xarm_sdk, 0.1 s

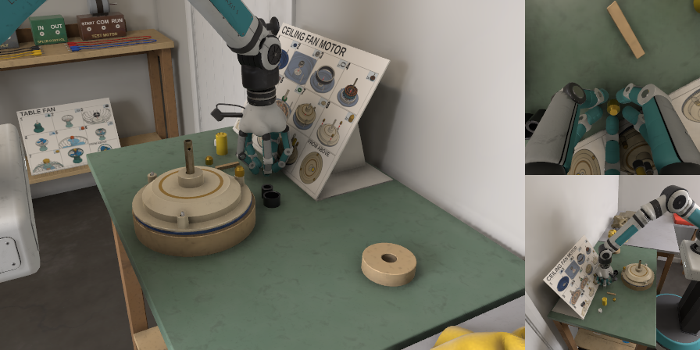R 628 257 19, 4 0 -100, 100 1 4, 28, tips 0 -22 146, 21 -7 146, 13 18 146, -13 17 146, -21 -7 146. Base. Camera 197 -640 511, 38 80 -46, 90 -43 -1
arm.set_servo_cartesian([628.1, 257.3, 19.1, 177.8, -0.1, 90.5])
arm.set_gripper_position(151)
arm.move_thumb(0.0, -22.4, 146.5)
arm.move_index(20.9, -6.7, 146.4)
arm.move_middle(13.0, 17.8, 146.2)
arm.move_ring(-12.9, 17.4, 146.3)
arm.move_little(-20.9, -6.6, 146.4)
base.move(0.0, 0.0, 0.0)

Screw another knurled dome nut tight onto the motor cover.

arm.set_servo_cartesian([628.7, 257.3, 17.2, 177.7, -0.2, 90.5])
arm.set_gripper_position(152)
arm.move_thumb(0.0, -22.5, 146.5)
arm.move_index(20.6, -7.3, 146.4)
arm.move_middle(13.4, 17.9, 146.4)
arm.move_ring(-13.0, 17.7, 146.4)
arm.move_little(-20.5, -6.9, 146.6)
